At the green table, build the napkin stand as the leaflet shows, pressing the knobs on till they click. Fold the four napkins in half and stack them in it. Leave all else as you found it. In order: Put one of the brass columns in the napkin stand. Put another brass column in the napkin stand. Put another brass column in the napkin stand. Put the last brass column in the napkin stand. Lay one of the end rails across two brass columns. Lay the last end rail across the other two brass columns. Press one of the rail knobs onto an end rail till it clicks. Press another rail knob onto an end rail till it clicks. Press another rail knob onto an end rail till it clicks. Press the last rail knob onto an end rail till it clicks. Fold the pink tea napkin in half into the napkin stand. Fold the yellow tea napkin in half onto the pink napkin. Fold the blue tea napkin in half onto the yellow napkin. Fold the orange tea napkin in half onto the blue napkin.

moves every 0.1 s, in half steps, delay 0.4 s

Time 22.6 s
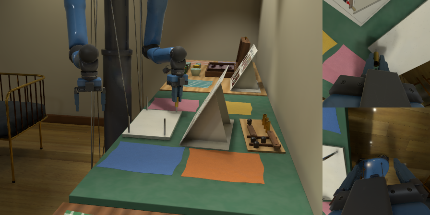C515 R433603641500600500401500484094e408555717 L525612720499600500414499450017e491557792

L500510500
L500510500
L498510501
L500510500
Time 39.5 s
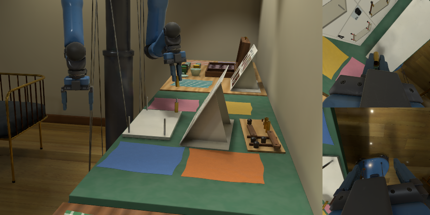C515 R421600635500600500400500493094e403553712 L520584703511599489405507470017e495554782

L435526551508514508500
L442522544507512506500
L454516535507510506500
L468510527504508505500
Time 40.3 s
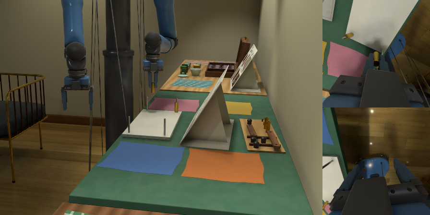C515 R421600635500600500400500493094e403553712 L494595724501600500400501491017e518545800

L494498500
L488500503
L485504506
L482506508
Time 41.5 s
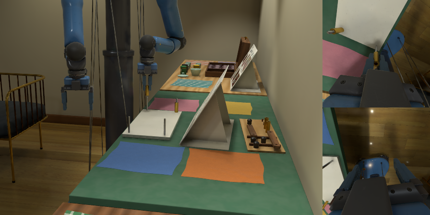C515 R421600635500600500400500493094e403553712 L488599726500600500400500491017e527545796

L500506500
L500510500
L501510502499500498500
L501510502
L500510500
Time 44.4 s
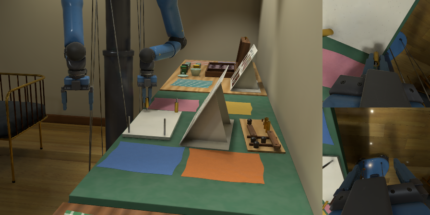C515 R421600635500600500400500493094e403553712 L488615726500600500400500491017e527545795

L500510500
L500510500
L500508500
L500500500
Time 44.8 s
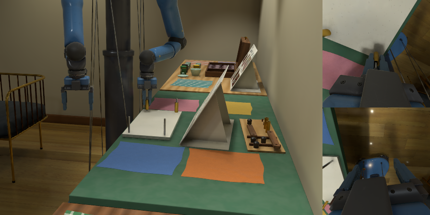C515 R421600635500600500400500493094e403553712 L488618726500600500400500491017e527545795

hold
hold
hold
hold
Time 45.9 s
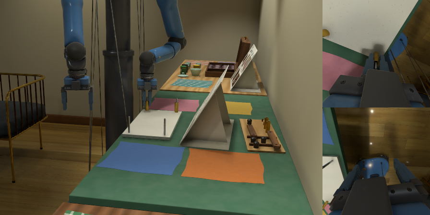C515 R421600635500600500400500493094e403553712 L488618726500600500400500491017e527545795

L500496500
L500492500
L500482500
L500466500
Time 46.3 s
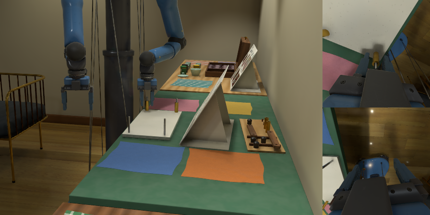C515 R421600635500600500400500493094e403553712 L488619726500600500400500491040e527545795

L501462502
L501478502
hold
hold
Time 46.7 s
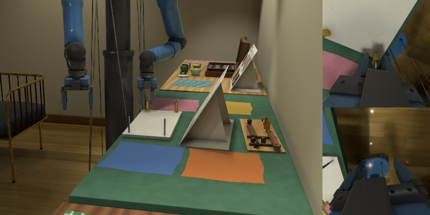C515 R421600635500600500400500493094e403553712 L488615726500600500400500491040e527545795

hold
R500492500e500492500 L499492498e499492498
R500476500e500476500 L498476501e499478498
R500462500e500464500 L498462501e500464500
R500456500e500460500 L500458500e498460501
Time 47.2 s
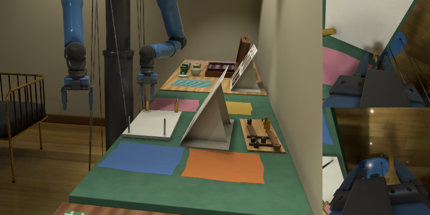C515 R421600635500600500400500493094e403553712 L488611726500600500400500491040e527545796

R501460502e500460500 L500460500e498460501
R501472502e500468500 L500472500e500468500
hold
hold
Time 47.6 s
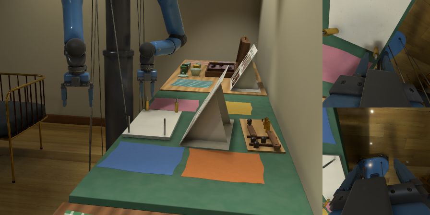C515 R421594635500600500400500493094e403546712 L488605726500600500400500491040e527538795

hold
R499498498
hold
B501500500
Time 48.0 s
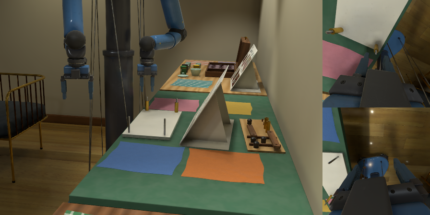C515 R421589635500600500400500493094e403542712 L488601726500600500400500491040e527534795

B505499499
R500500500 B511498497
B518496496
B525495494
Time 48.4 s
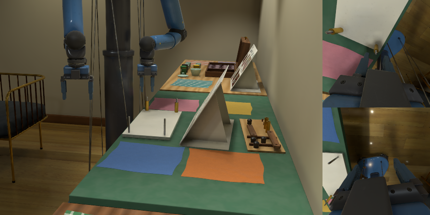C515 R421589635500600500400500493094e403542711 L488601726500600500400500491040e527534795

B530494493
B534494492
B536493492
B536493492
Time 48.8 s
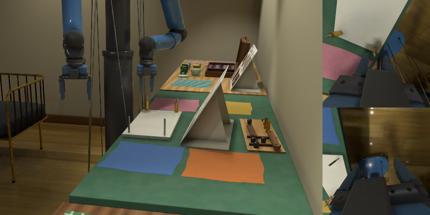C515 R420589630500600500400500494094e401542705 L487600721500600500400500492040e527534787

B535493492
B534494492
B531494492
B527495493
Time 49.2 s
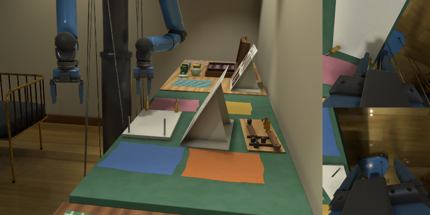C515 R414589614500600500400500497094e398542690 L484601703500600500400500495040e525534769

B522496495
B515497497
B508498498
hold
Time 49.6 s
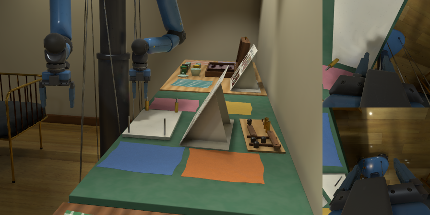C515 R408589600500600500400500499094e394542677 L480601688500600500400500497040e523534753

hold
hold
hold
hold
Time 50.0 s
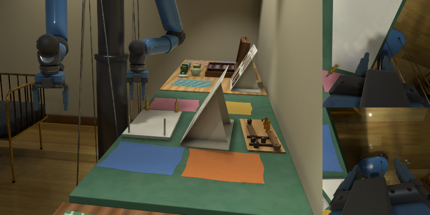C515 R406589594500600500400500500094e393542673 L479601681500600500400500498040e523534748

hold
hold
hold
hold
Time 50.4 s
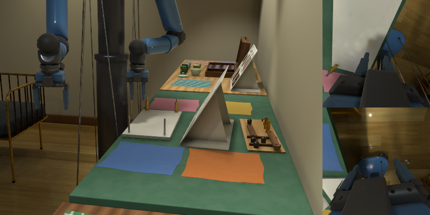C515 R406589595500600500400500500094e393542673 L479601682500600500400500498040e523534748

hold
hold
hold
hold
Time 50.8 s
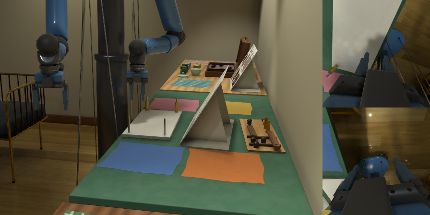C515 R406589595500600500400500500094e393542673 L479601682500600500400500498040e523534748

hold
L518488490498494496500
L537474480497490493500
L553462471495484489500
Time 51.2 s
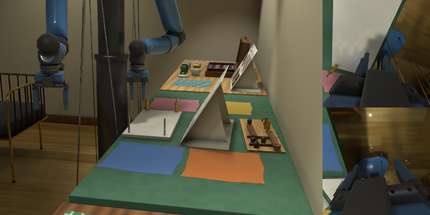C515 R406589595500600500400500500094e393542673 L479601682500600500400500498040e523534748

L566454466496480484500
L572448461495478483500
L574448460495478483500
L576450459495478483500
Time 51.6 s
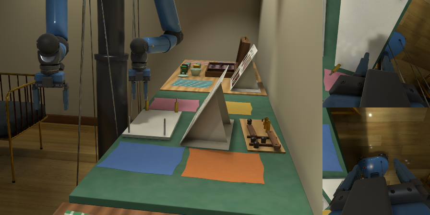C515 R406589595500600500400500500094e393542673 L484597679504600499400504493040e515534752

L577450461493478483500
L575448462493480483500
L576448464493480483500
L576448464493478483500
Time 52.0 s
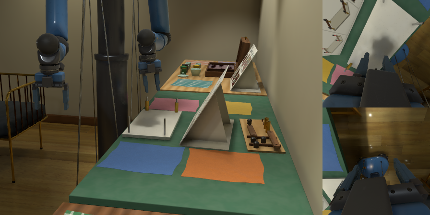C515 R406589595500600500400500500094e393542673 L500586670516599496404515476040e499538750

L577450466494478485500
L579450467492480486500
L581452470490480487500
L581454475491480489500
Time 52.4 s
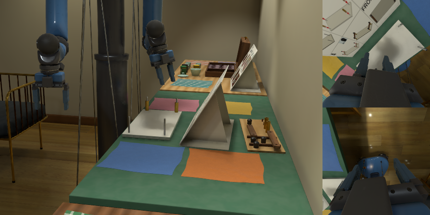C515 R406589595500600500400500500094e393542673 L517574662528596495411524460040e491543739

L583454480490480491500
L584456484488480492500
L586460488487482495500
L588464493486482497500
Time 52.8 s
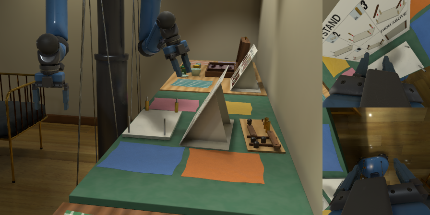C515 R406589595500600500400500500094e393542673 L534564655537593494422528445040e489547723

L588470498485482500500
L589476499486482502500
L590484503488480503500
L589498506490480507500
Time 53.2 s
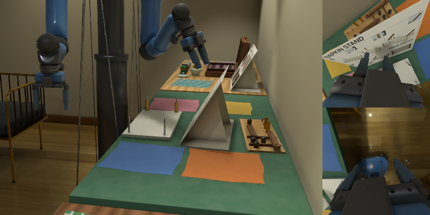C515 R406589595500600500400500500094e393542673 L553554652542590492432525432040e494549709

L587514507492480512500
L583530511495480515500
L575544512499480518500
L568556512501482519500
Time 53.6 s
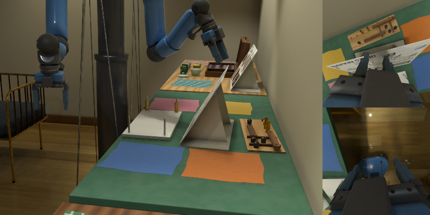C515 R406589595500600500400500500094e393542673 L573550652541590489442516420040e505548699

L565562514501482519500
L558566515501482519500
L556570513503484516500
L551572513503484516500
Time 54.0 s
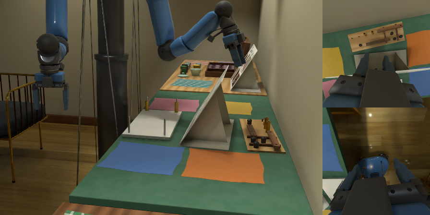C515 R406589595500600500400500500094e393542673 L591558654531595492454507412040e517545694

L549574514503484516500
L546578516502484514500
L541580515501484513500
L537582515500486511500
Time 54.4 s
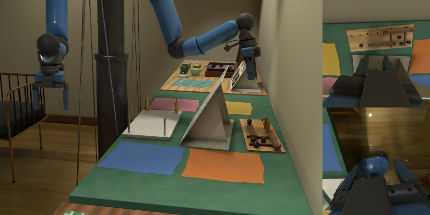C515 R406589595500600500400500500094e393542673 L605573657517598497465503406040e528541692

L534582514501486508500
L528576514500488506500
L523568514500490504500
L517554510502492504500
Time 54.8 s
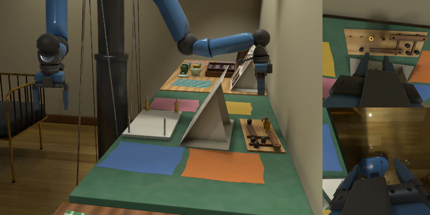C515 R406589595500600500400500500094e393542673 L615591661506600499477501403040e538536690

L509538507501494502500
L503520503
hold
hold
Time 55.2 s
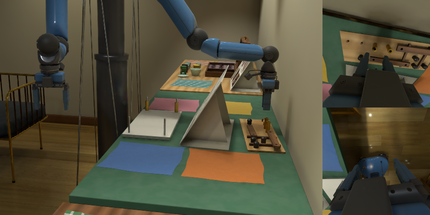C515 R406589595500600500400500500094e393542673 L621607664500600500486500401040e548530689

hold
L501506502
L503516501
L503522501
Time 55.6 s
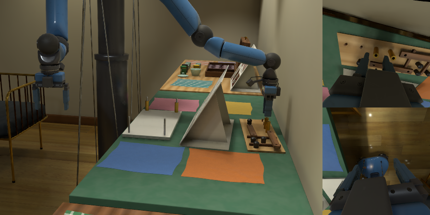C515 R406589595500600500400500500094e393542673 L622611665500600500487500401040e549529689

L500526500500498500500
L498528501
L500526500
L500520500
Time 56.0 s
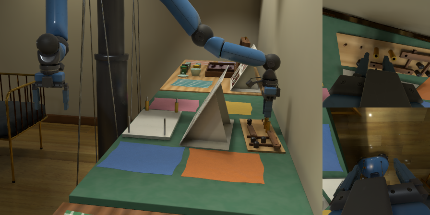C515 R406589595500600500400500500094e393542673 L622613665500600500487500401040e551527688

L500514500
hold
hold
hold
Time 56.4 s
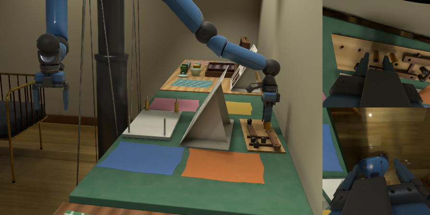C515 R406589595500600500400500500094e393542673 L622619665500600500488500401040e555523687

L500500500500500500460
hold
hold
hold
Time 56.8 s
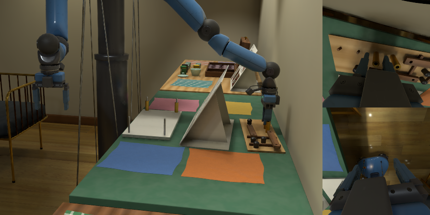C515 R406589595500600500400500500094e393542673 L622621665500600500488500401040e556522687

hold
hold
hold
hold
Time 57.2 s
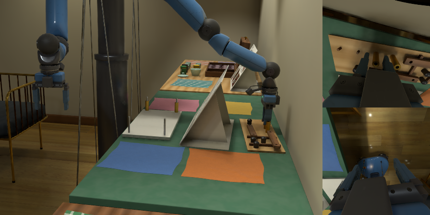C515 R406589595500600500400500500094e393542673 L622621665500600500488500401028e557522686

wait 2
L500492500
L500482500
L500472500
L498464501
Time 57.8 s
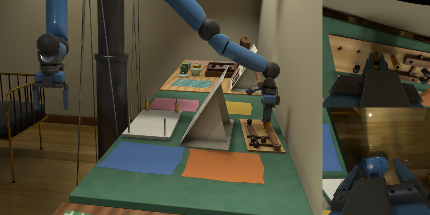C515 R406589595500600500400500500094e393542673 L622621665500600500488500401017e557522686

L496456495500504500500
L490450487498508501500
L483436479498512501500
L474420474498514501500
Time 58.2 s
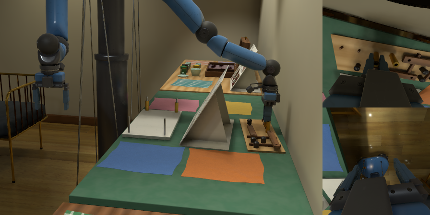C515 R406589595500600500400500500094e393542673 L622616665500600500488500401017e552527688

L465414474497516497500
L459416476493516494500
L454420478492516490500
L452422479493516488500
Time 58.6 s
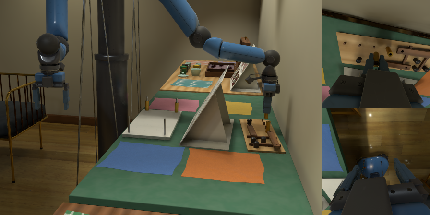C515 R406589595500600500400500500094e393542673 L620603661500600499481499402017e544532689

L449424478492516486500
L447426477491516484500
L443428478491516484500
L441430479489518485500
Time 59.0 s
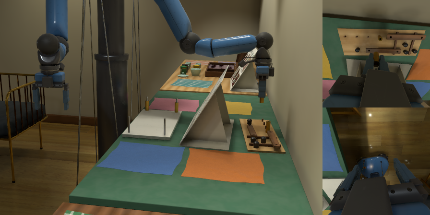C515 R406589595500600500400500500094e393542673 L610585656506600494469496405017e532539691

L441430479489518483500
L439432478490518482500
L434436478490518482500
L432440479491518484500
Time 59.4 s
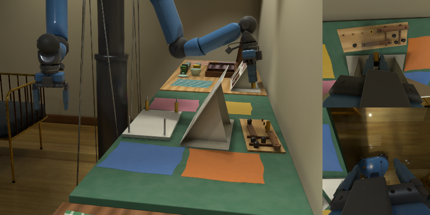C515 R406589595500600500400500500094e393542673 L598568651517597486457494410017e521544693

L425448477492520486500
L421460477495520487500
L415480477498522490500
L411502479502524495500
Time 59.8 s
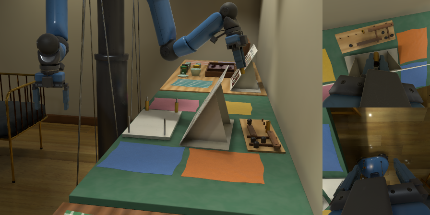C515 R406589595500600500400500500094e393542673 L584554647527593475444494417017e512546696

L412524483507522501500
L415542484511520506500
L422556485514520507500
L427564487515520509500
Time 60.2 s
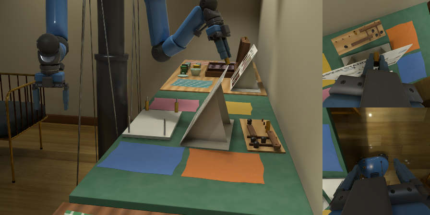C515 R406589595500600500400500500094e393542673 L565547642531590468431498427017e502548701

L430566488515518511500
L431568490517518510500
L431570490517518510500
L433570491518516512500
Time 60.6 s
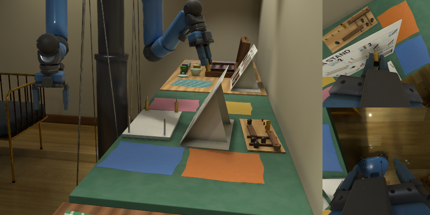C515 R406589595500600500400500500094e393542673 L547557639523593472421502439017e494549708

L434570493518516512500
L436568492515516511500
L442564492515516511500
L449556491515514509500
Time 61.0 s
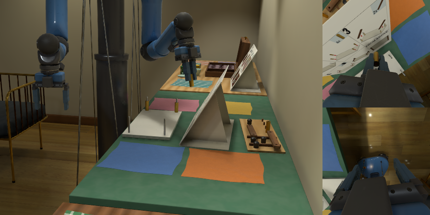C515 R406589595500600500400500500094e393542673 L531573636513598483413503451017e493548712

L460542493510510509500
L471530497507506506500
L485516500503504503500
hold
